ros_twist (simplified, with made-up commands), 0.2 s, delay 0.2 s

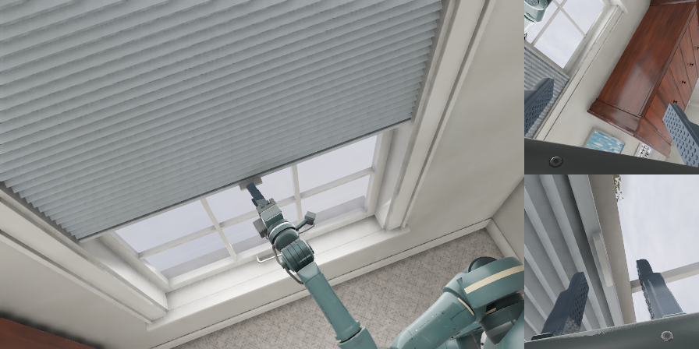R 474 -613 1284, 20 -97 -16, -4 16 -99, 49. L 371 251 1443, 47 -68 -56, 65 70 -30, 110. Camera 505 -84 2299, -6 -49 -87, -94 33 -12

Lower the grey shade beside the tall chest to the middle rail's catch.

right_twist: {linear: {x: 0.023, y: 0.105, z: 0.018}, angular: {x: 0.00, y: 0.00, z: 0.00}}
right_gripper: {position: 0.049}
left_twist: {linear: {x: 0.000, y: 0.000, z: 0.000}, angular: {x: 0.00, y: 0.00, z: 0.00}}
left_gripper: {position: 0.110}
